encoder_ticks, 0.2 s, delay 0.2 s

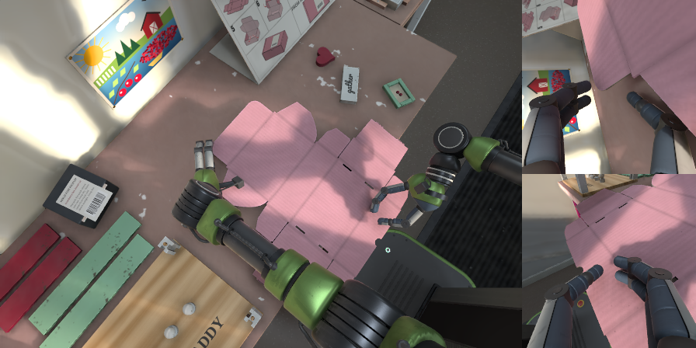R joints 10 -20 87 60 -102 -13, 328 -48 14, 42 78 -47, 88 -47 0, 15, tips 0 -17 146, 12 15 146, -12 15 146. L joints -1 29 49 18 -62 -52, 751 97 62, 61 -64 -47, -32 34 -88, 50, tips 0 34 146, 12 -33 147, -12 -33 147. Torso joints 693. Base. Camera 440 243 826, 22 -23 -95, -79 -61 -3
2158,1817,3043,2731,882,1904,15,0,-17,146,12,15,146,-12,15,146,2041,2378,2602,2250,1343,1455,50,0,34,146,12,-33,147,-12,-33,147,693,0,0,2048

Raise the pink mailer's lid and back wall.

2159,1807,3070,2738,879,1918,16,0,-17,146,12,15,147,-12,15,147,2000,2380,2595,2253,1358,1483,50,0,35,146,12,-33,147,-12,-33,147,693,0,0,2048
